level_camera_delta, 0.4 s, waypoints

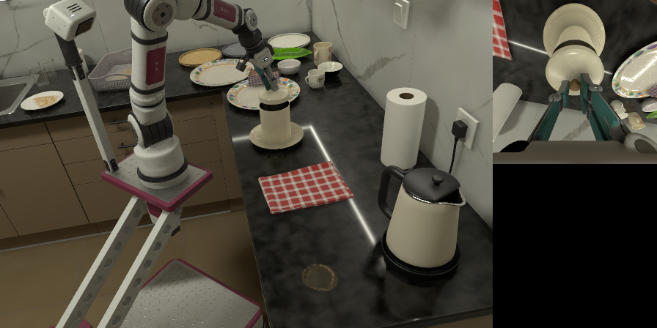R 25 599 1300, 30 94 15, -46 0 89, 19. Camera 816, -6 58 81, 99 11 0

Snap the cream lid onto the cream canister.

R498510498500500500482
